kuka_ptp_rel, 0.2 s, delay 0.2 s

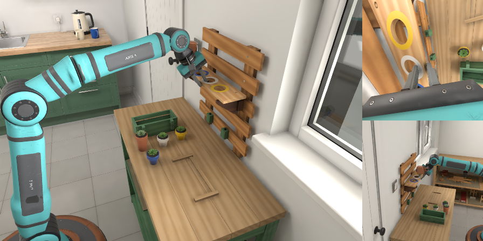R joints 6 7 76 -5 65 -80, 829 -102 327, 51 -14 -85, -82 22 -53, 22. Base. Camera 154 -843 767, 51 67 -54, 80 -61 0

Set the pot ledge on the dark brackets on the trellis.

GRIP(0.1)
